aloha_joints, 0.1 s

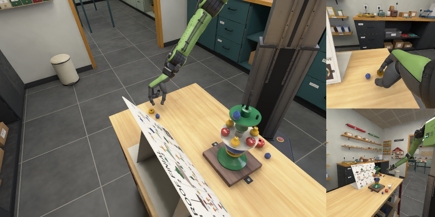R joints -14 40 57 -11 104, 355 -568 827, 48 16 -86, 32 -95 0, 14, tips 15 26 124, 15 68 126, 6 43 74, -10 40 66. Torso joints 890. Camera 975 -286 1403, -68 -28 -67, -31 95 -8
[-0.250, 0.701, 1.002, -0.191, 1.809, 0.15, 0.015, 0.026, 0.124, 0.015, 0.068, 0.126, 0.006, 0.043, 0.074, -0.010, 0.040, 0.066, 0.890]

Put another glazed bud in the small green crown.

[-0.108, 0.633, 0.861, -0.184, 1.712, 0.20, 0.015, 0.023, 0.125, 0.015, 0.071, 0.126, 0.006, 0.043, 0.073, -0.010, 0.041, 0.066, 0.890]
